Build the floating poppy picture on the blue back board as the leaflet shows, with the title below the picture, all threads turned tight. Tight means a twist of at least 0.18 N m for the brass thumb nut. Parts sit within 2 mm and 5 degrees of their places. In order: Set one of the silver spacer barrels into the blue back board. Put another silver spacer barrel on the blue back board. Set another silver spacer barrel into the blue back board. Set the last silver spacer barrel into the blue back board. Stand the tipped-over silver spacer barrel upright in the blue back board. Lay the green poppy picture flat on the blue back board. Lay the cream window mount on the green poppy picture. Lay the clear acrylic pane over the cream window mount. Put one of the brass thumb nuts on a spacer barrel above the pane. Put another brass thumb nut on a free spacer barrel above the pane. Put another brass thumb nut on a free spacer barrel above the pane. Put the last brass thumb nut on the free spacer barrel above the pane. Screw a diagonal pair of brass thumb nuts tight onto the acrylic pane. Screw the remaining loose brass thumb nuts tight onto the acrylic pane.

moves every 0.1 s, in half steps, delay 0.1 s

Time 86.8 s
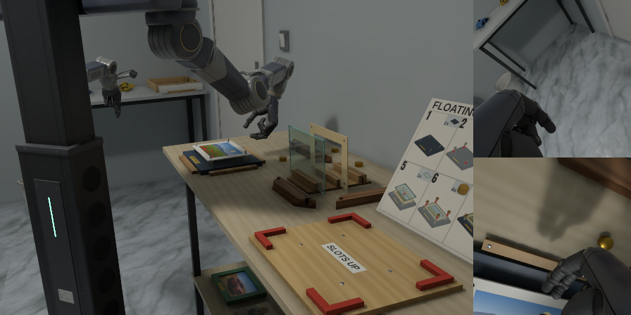C517 R514591636417554489555583495024t515527624i524567625m507566625r490540566l478539560e512553572 L374590728500600500518500402025t515481625i515425626m506457574r490460566l478461560e350548629

R551436431519496476500e559506419
R549438428519496476500e567492412
R549442426519496476500e556488412
R550448423518496474500e544490413
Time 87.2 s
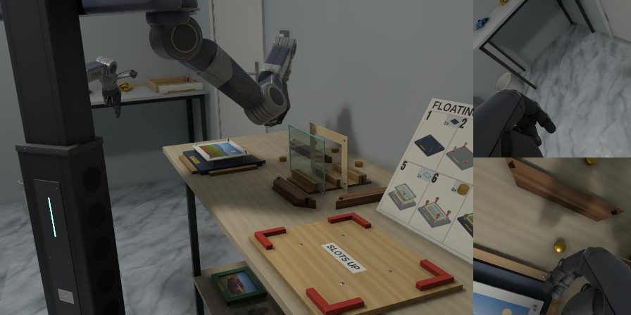C517 R525578621429570497570571507024t515527624i524567625m507567625r490540566l478539560e522556554 L374590728500600500518500402025t515481625i515425626m506457574r490460566l478461560e350548629

R553452420520496473500e541484405
R555460419520496475500e536480394
R556470416519496476500e518490397
R557478414519496476500e493508404
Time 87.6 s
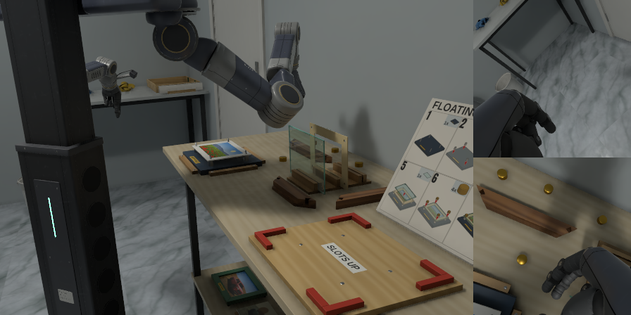C517 R537569604445583506582553519024t515527624i524567625m507567625r490540566l478539560e531553532 L374590728500600500518500402025t515481625i515425626m506457574r490460566l478461560e350548629

R559486413520496473500e474522409
R559492415520496473500e461530414
R559496413520496473500e448534421
R559498413520498475500e440534429
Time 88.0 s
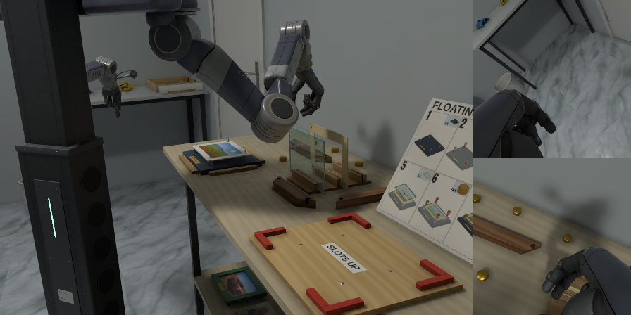C517 R551567586462591518590532528024t515527624i524567625m507567625r490540566l478539560e526557511 L374589728500600500518500402025t515481625i515425626m506457574r490460566l478461560e350548629

R559500413519498476500e435536442
R558500416518496474500e427546472
R556500418518496474500e425554505
R539514444516498479500e432554528
